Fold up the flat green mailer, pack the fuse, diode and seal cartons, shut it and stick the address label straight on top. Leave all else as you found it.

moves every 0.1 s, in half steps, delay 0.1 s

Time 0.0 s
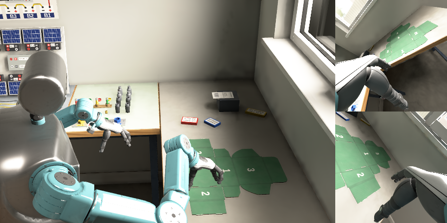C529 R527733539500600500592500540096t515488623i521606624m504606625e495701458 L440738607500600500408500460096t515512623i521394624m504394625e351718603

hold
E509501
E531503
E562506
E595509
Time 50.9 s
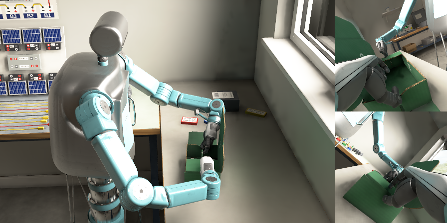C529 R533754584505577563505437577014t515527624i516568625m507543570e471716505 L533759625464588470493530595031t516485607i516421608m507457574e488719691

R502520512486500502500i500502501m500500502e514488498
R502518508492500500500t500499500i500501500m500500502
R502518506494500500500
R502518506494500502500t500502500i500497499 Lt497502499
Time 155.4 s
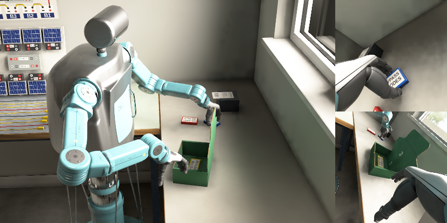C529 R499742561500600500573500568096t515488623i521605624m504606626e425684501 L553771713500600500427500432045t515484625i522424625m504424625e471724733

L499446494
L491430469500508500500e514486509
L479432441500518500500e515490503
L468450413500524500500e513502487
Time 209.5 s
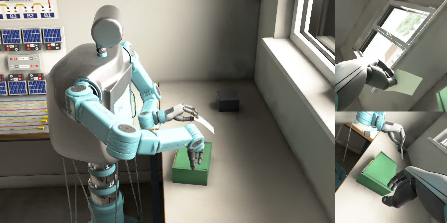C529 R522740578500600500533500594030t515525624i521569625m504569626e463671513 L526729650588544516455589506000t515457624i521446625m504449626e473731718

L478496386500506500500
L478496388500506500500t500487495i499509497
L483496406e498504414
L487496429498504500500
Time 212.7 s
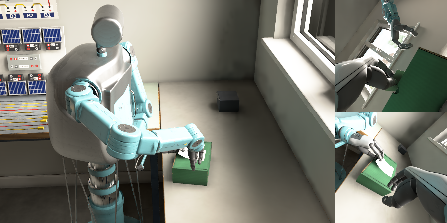C529 R522740578500600500533500594030t515525624i521569625m504569626e463670513 L509750618591540510459587526000t515458624i521447625m504449626e463740691

R513504545500496500500
R521506570500492500500 L500500498500496500500
R527506590500490500500e562504559 L500500498
R530506603500490500500e567502571 L500500498500498500500
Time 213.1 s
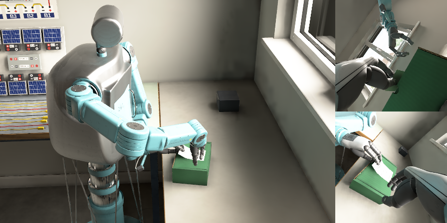C529 R525741589500600500529500596030t515524624i521569625m504569626e469672518 L509750617591540512458587525000t515458624i521447625m504449626e463740690

R530508605500490498500e562508577
R525520592500490498500e551518574
R520530576500492500500
R513540545500494500500
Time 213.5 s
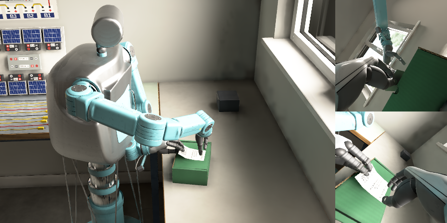C529 R531744608500600500523500597030t515525624i521569625m504569626e482673534 L509750617591540513458587525000t515458624i521447625m504449626e463740689

R505544516
R500538500
R500530498 Lt499490496i500506498m500505497
R500520498m500501500 L502498500t500497499i500502499m500502499
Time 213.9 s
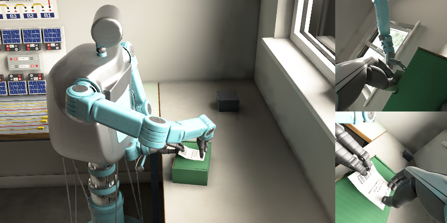C529 R532752614500600500520500598030t516524624i521569625m504568625e485680541 L509750617591540513458587525000t515458624i521447625m504449626e462740689

L504496498t500501500i500499500m500499500
R498520496t499501500m500502501 L504494498t500501500i500499500m500498500
Ri500500501m500502501 L504494498t500502500i500498500m500498500
Rt498501500m500502501 L504496498500506500500t500502500i500497500m500497500
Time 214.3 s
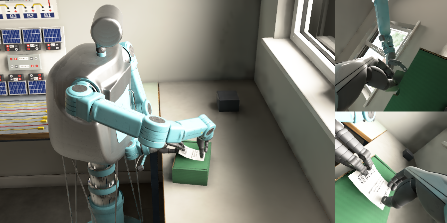C529 R532752615500600499520501598030t516524624i521569625m504568625e485680541 L509749617591540513458588525000t515460624i521445625m504447626e463740689

Rm500503501 L504496498500512500500t500506500i500494500m500493500
Rt498502500 L504494500500516500500t501513500i500488501m500488500
Ri500501500 L504494500500520500500t501518499i500486501m500486500
L504494500500522500500t501518499i500491501
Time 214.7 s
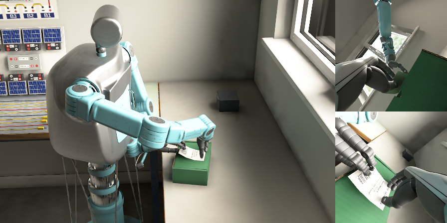C529 R532752615500600500520500598031t516523624i521568626m504569625e485680541 L510748617592539504461588529015t515468624i521437625m504438626e465739693

Rt497503500 L502494500500522500500t500513499i500497500
Rm500502501 L498496502500520500500t500508499
L494498502500520500500t499504499
L488500503500522500500t498501500
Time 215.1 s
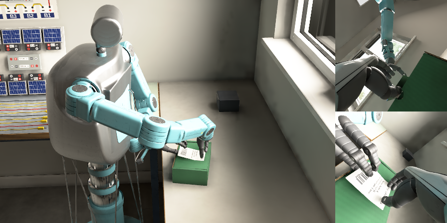C529 R532752615500600500520500598031t516524625i521569625m504570625e485680541 L510747616591539490466588534036t517482623i521431626m504431626e469737701

L484500505500522500500t498499500e520488534
Rt496503500 L479500506500520502500t498498501
Ri499501501 L475500506500520502500t498497500
L471498506500522502500t498496500
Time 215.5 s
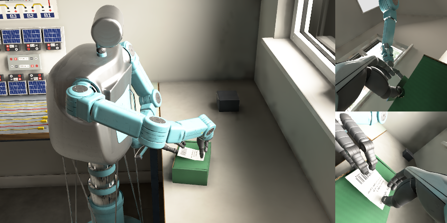C529 R532752615500600500520500598030t516524625i521569625m504570625e485680541 L509747616589539478471588539036t516482624i521431626m504431626e473735708

Rm500502501 L473496506500520502500t499496500
Rt498498500i500502500 L480492504500512500500t500496500
Rt499496500m500501501 L482490505
Ri500503500 L488492503t501498500
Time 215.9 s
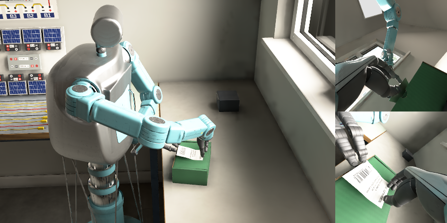C529 R533752615500600500520499598026t513529624i520568625m504570625e485680541 L502746617585539465477588542031t514477624i521431626m504431626e474732714

Rt500494500
Rt501494501i501503501 L502500498
Rt501494501m500501501
Rt501493501
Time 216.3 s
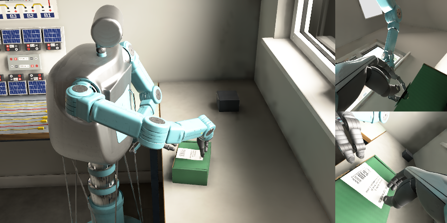C529 R533752615501600501520499598027t513527623i521568625m504569625e485680541 L501745617585539466477588542030t515476624i521431626m504431626e474733714

Rt501493502i501504501
Rt502493502 L502502500
Rt502493502
Rt502492502m499501501
Ri500504501
Rt502491501i500504500
Rt503491501
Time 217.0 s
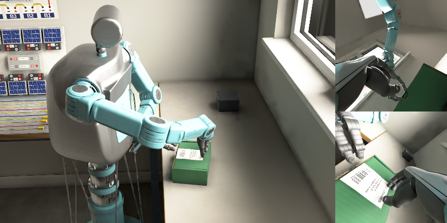C529 R533752615501600500520499598028t514527624i522569626m504569626e485680541 L501745618585539466477588542030t515476624i521431626m504431626e474733714

R497516492t503491501 L503500508
R497506492t503492501i499502500 L508496529
R488496493m500501500 L510490555
R478486498i500498500e495478486 L514486577e511458571
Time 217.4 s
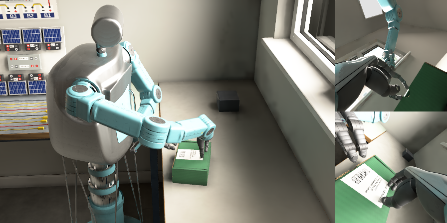C529 R533752615501600500520500598034t516523624i522572626m504570626e485680541 L501745619585539466477588542030t515476624i521431626m504431626e474732717

R470486504t499504500i500497500e495476486 L515484591e512446583
R467498506t498506500m500499500e495486488 L517482600500500500500e503438589
R474512502e497500492 L517484600e498434586
R488518501t499504499e498506498 L517482596e494430578
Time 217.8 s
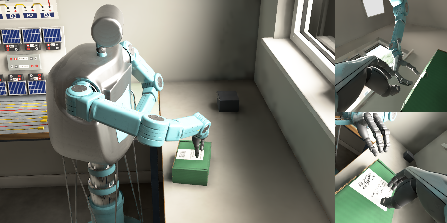C529 R527750615500600500520500598035t516521625i521570626m504570626e484676538 L504741639585540465476587542030t515476624i521431626m504431626e475721734

R496518500 L514486583
R500512500 L511490565
R500506500 L509494541
R500496498m501501500 L505498516
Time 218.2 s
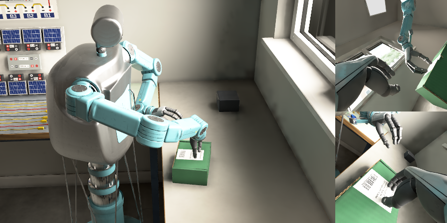C529 R525752615501600500520500598032t515523624i521569625m504569625e484677538 L507738657585540465477587542030t515476624i521431626m504431626e474707748

R490488499t500502500 L502500504
R476482504t500501500
R465490507
R461504507
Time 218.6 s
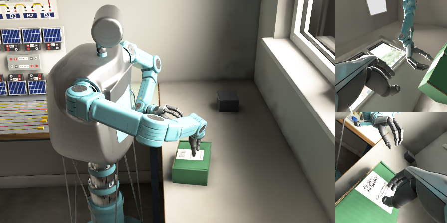C529 R524750615500600500520500598030t515525624i521569625m505570625e483675537 L508738659585540465476588542030t515476624i521431626m504431626e473705750

R470514504e498494496
R486518503m499500500e500500500
R496516502
R500512500
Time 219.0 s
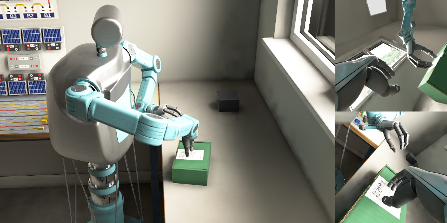C529 R517751616500600500520500598030t515525624i521569625m505570625e483674536 L508738659585539466477588542030t515476624i521431626m504431626e473705750

R500504498
R500494498
R492486499t500499500
R478482504
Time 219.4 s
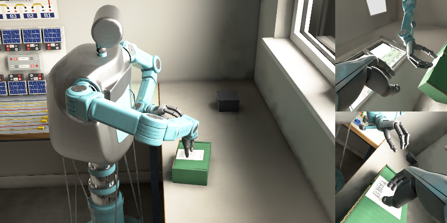C529 R517752616500600500520500598030t515525624i521569625m504570625e483674536 L508738659585540466476588542030t515476624i521431626m504431626e473705750

R465490505
R464502505
R472512504e500496500
R488518503e502502504
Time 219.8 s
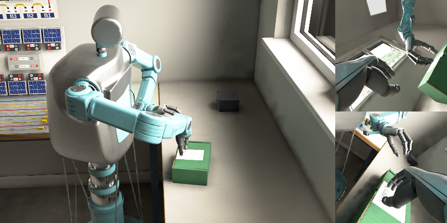C529 R511750617500600500520500598031t515524624i521569625m504570625e482671534 L508738659585539466476588542030t515476624i521431626m504431626e473705750

R498518502e502508504
R500512500
R498508500500498500500t500501500
hold
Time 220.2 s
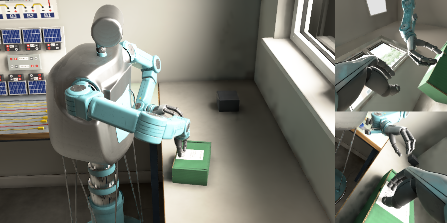C529 R509753618500600500520500598031t515524624i521569625m504569625e483672535 L508738659585539466477588542030t515476624i521431626m504431626e473705750

hold
R500484498m501500501
R499460492500502500500t500498500i501504500m501504501
R495446460502510500500t500491500i500509500m500509500
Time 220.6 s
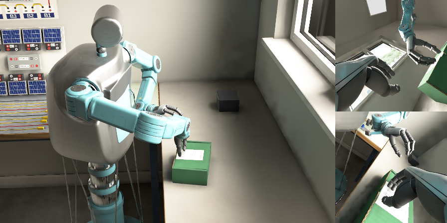C529 R509750618500600500519500598030t515524624i521569625m504570626e482671534 L508738659585540466476588542030t515476624i521431626m504431626e473705750

R492452423504520498500t500486500i500514500m500514500e447464430
R490466399504526498500t500487500e426470414
R486480389504530498500t500492500i500507500e410486413
R487486385504530498500e400494418
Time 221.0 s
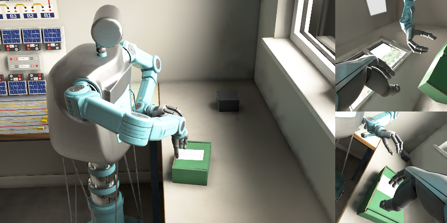C529 R508742604502600502532498595054t515513624i521582626m504582626e472664521 L508738659585539465477588542030t515476624i521431626m504431626e473705750

R487486383504530498500e391498428
R487486385504530498500e388500439
R488486391504528498500e391500452
R491490411504522498500e414502469
